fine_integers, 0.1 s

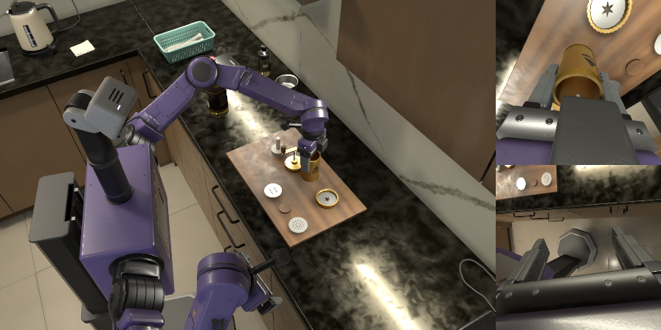R 334 -310 382, 32 39 -87, 43 -87 -23, 94. L 597 203 121, 0 0 -100, -72 -70 0, 59. Base. Camera 288 -726 1193, 7 67 -74, 98 -18 -7
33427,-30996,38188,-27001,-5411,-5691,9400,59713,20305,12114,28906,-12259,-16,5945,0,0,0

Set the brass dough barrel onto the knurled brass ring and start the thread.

33407,-30990,38183,-27002,-5411,-5697,9400,59675,20314,12856,28904,-12254,3,4950,-1,0,5
